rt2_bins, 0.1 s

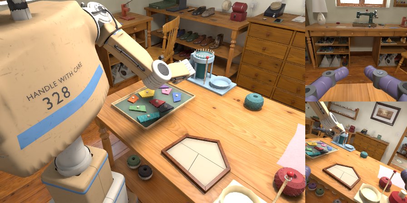R 371 -261 336, 14 99 -7, 95 -11 28, 126, tips 0 -74 146, 0 74 147. L 94 627 191, -82 55 -15, 55 83 6, 21, tips 0 20 146, 0 -18 146. Base. Camera 449 -389 724, -26 77 -59, 95 30 -3

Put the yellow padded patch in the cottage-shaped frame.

0 128 128 128 128 128 128 0 128 128 128 128 128 128 125 126 115 117 116 132 212 128 128 128 128 128 128 128 128 128
